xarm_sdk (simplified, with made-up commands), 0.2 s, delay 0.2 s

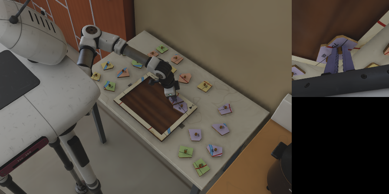R 686 -126 42, 21 -21 -95, 70 71 0, 11. Base. Camera -13 -636 1223, 41 42 -81, 71 -71 -1
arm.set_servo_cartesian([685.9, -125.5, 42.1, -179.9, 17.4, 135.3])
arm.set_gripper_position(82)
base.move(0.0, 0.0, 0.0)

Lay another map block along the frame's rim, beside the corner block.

arm.set_servo_cartesian([687.4, -127.0, 34.4, -179.9, 17.4, 135.3])
arm.set_gripper_position(0)
